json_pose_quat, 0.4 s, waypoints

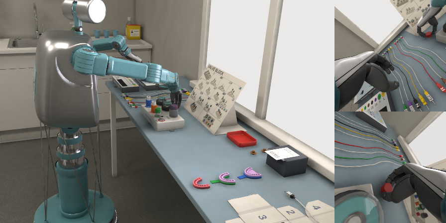R 618 46 22, 0 0 -100, 75 67 0, 27, tips 15 24 124, 24 67 125, 6 66 125. L 453 308 165, 0 0 -100, -100 0 0, 34, tips 15 -22 124, 24 -72 125, 6 -71 125. Base. Camera -140 -1689 716, 35 86 -36, 93 -36 3
{"right": {"position": [0.618, 0.046, 0.022], "rotation": [0.002, -0.408, -0.913, -0.001], "gripper": 0.027, "thumb": [0.015, 0.024, 0.124], "index": [0.024, 0.067, 0.125], "middle": [0.006, 0.066, 0.125]}, "left": {"position": [0.453, 0.308, 0.165], "rotation": [0.001, 0.708, -0.706, 0.001], "gripper": 0.034, "thumb": [0.015, -0.022, 0.124], "index": [0.024, -0.072, 0.125], "middle": [0.006, -0.071, 0.125]}, "base": [0.000, 0.000, 0.000]}

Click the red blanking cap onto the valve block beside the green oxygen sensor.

{"right": {"gripper": 0.026, "thumb": [0.015, 0.023, 0.124], "index": [0.024, 0.063, 0.125], "middle": [0.007, 0.066, 0.125]}}
